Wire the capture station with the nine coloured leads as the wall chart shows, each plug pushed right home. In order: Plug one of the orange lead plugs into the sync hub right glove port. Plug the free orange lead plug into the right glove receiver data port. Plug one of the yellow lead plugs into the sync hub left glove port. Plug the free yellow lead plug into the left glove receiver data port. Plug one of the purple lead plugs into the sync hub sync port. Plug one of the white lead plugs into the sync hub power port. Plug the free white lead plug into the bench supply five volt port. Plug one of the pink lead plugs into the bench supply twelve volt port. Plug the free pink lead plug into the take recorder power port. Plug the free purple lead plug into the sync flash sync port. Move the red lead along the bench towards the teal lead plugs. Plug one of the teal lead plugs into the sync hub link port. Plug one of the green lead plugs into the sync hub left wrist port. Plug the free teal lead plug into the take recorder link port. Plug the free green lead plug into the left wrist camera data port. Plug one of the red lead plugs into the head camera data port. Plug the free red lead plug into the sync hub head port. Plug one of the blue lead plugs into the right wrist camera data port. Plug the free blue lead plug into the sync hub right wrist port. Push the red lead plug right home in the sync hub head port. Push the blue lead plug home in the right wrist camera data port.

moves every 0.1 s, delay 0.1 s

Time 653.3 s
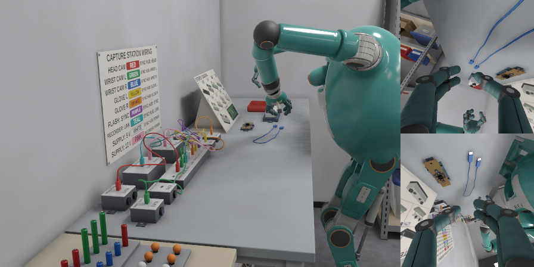C514 R574567776493567426592475469023t500479645i512519647m488519647e651514816 L580589711529567569404525516024t500521645i512480647m488480646e552504615

B500473501
B500475501
B500478500
B501480500
B501482500
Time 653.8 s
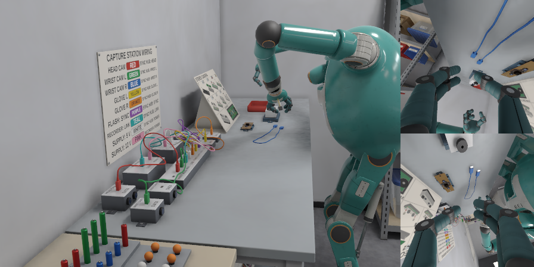C514 R577567789493567426592475469023t500479645i512519647m488519647e654514829 L584589724529567569404525516024t500521645i512480647m488480646e556504628

B500484500
B500486500
B500489500
B500491500
B500494500
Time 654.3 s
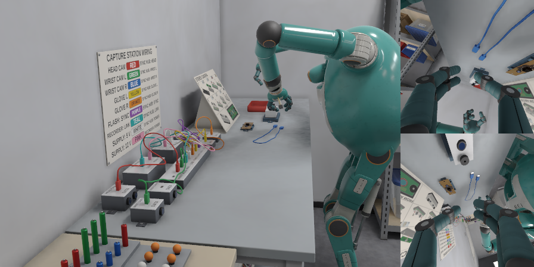C514 R579567797493567426592475469023t500479645i512519647m488519647e656514836 L585589732529567569404525516024t500521645i512480647m488480646e557504635

B500496500
hold
hold
hold
L500507502
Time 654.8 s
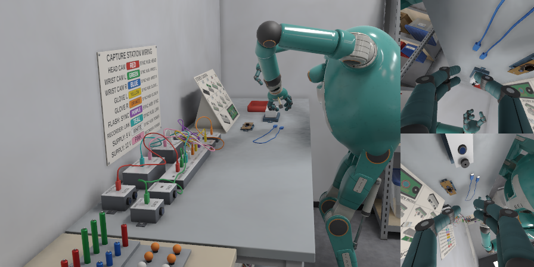C514 R579567798493567426592475469023t500479645i512519647m488519647e656514837 L586589733529567569404525516024t500521645i512480647m488480646e558504636

L501516505
L502526508
L502532511
L502529509
L502519506
